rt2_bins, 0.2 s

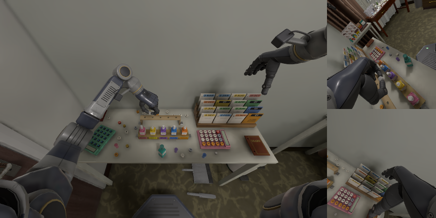R 484 -343 434, 0 0 -100, 100 0 0, 96, tips 15 -12 123, 21 106 124, 4 106 125, -13 107 122, -28 104 102. L 506 66 218, 0 0 -100, 29 96 0, 2, tips 18 -34 106, 19 -57 108, 6 -45 66, -10 -41 59, -22 -40 54. Base. Head 0 48. Camera 113 -1 693, 67 0 -74, 0 -100 0

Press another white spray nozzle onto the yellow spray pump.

0 128 128 128 128 128 128 0 128 128 128 128 128 128 128 128 128 128 128 128 128 128 128 125 125 100 128 128 99 254 128 128 128 128 128 128 128 128 128 128 128 128 128 128 128 128 128 128 128 128
